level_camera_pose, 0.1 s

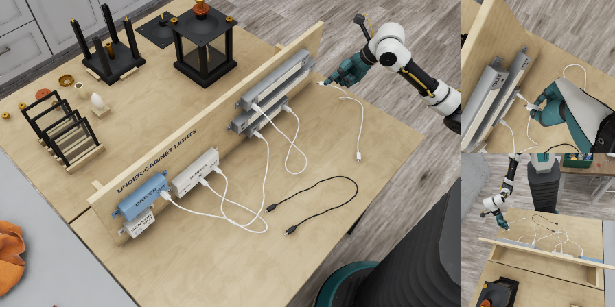R 306 871 879, -78 53 -35, 23 75 62, 1, tips 17 35 125, 16 58 126, 6 45 63, -10 43 56, -22 42 51. Base. Camera 1058, 0 82 57, 100 0 0
R577718470422553465523575562001t500500500i500500500m500500500r500500500l500500500 B500500500

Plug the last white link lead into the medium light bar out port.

R574715474415551484538578550000t501511496i502489497
